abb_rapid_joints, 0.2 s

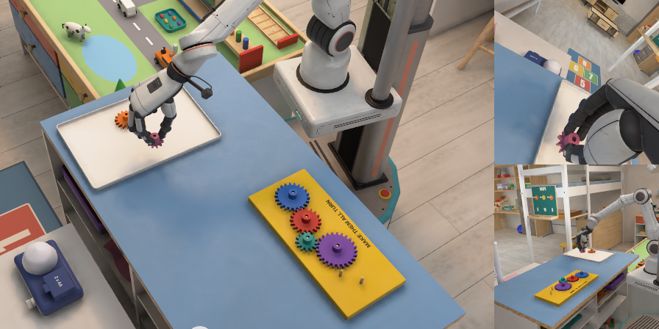R joints -16 12 109 -30 29 26, 657 151 86, 0 0 -100, 100 0 0, 13, tips 21 48 176, 35 80 178, 8 83 177, -15 61 80, -31 59 72. Torso joints 377. Camera 949 1374 1455, -28 -58 -77, -93 37 5
MoveAbsJ [-15.6,11.5,109.4,-29.7,28.9,26.0], vmax, fine, tool0;
g_MoveTo 12.6;
Set_thumb [20.9,47.5,176.3];
Set_index [34.6,80.2,178.2];
Set_middle [8.5,82.7,177.5];
Set_ring [-14.6,60.5,79.6];
Set_little [-31.1,59.2,72.5];
Set_torso [376.7];

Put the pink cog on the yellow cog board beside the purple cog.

MoveAbsJ [-19.7,9.9,110.5,-33.9,31.0,31.5], vmax, fine, tool0;
g_MoveTo 0.0;
Set_thumb [22.9,59.5,173.3];
Set_index [32.7,72.7,175.5];
Set_middle [8.4,78.7,175.5];
Set_ring [-14.9,60.4,79.5];
Set_little [-30.4,59.1,72.5];
